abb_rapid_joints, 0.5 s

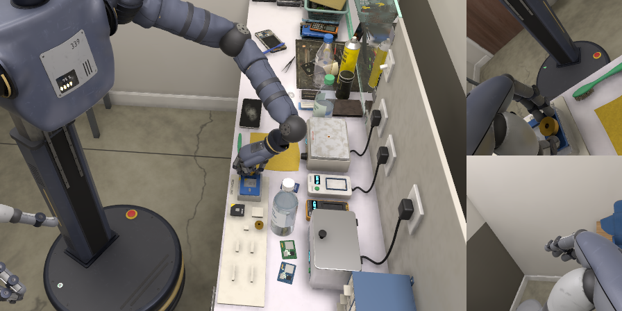R joints 59 105 -44 144 46 -63 140, 460 -372 499, 76 36 -54, 45 -89 3, 96, tips 15 -12 123, 21 106 124, 4 106 125, -13 107 122, -28 104 102. L joints 51 42 -73 70 97 -92 -126, 443 272 55, 0 0 -100, 86 52 0, 25, tips 15 -27 124, 24 -66 125, 7 -67 125, -10 -43 56, -22 -42 51. Torso joints 777. Base. Camera 896 -499 1097, -38 56 -74, 83 56 1
T_ROB_R: MoveAbsJ [59.0,104.9,-44.2,143.7,46.5,-62.6,140.1], vmax, fine, tool0;
T_ROB_R: g_MoveTo 96.0;
T_ROB_R: Set_thumb [14.9,-12.0,123.1];
T_ROB_R: Set_index [21.1,105.6,124.2];
T_ROB_R: Set_middle [3.9,106.3,125.3];
T_ROB_R: Set_ring [-12.5,106.7,121.6];
T_ROB_R: Set_little [-28.1,104.4,102.2];
T_ROB_L: MoveAbsJ [51.1,41.8,-73.2,69.6,97.3,-92.2,-126.1], vmax, fine, tool0;
T_ROB_L: g_MoveTo 24.7;
T_ROB_L: Set_thumb [14.6,-26.7,123.6];
T_ROB_L: Set_index [24.1,-66.1,125.4];
T_ROB_L: Set_middle [6.6,-66.6,124.7];
T_ROB_L: Set_ring [-10.3,-42.7,56.1];
T_ROB_L: Set_little [-22.0,-41.5,51.2];
Set_torso [777.4];
Set_base [0.0,0.0,0.0];

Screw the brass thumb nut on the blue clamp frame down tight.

T_ROB_R: MoveAbsJ [58.9,104.9,-44.3,143.7,46.2,-62.5,140.2], vmax, fine, tool0;
T_ROB_L: MoveAbsJ [36.2,59.2,-64.1,88.9,102.8,-51.5,-75.1], vmax, fine, tool0;
T_ROB_L: g_MoveTo 26.7;
T_ROB_L: Set_thumb [14.6,-25.6,124.5];
T_ROB_L: Set_index [24.1,-67.6,125.0];
T_ROB_L: Set_middle [6.5,-68.1,125.0];
T_ROB_L: Set_ring [-10.2,-41.5,62.7];
T_ROB_L: Set_little [-21.2,-39.6,57.2];
Set_base [0.0,0.1,0.0];
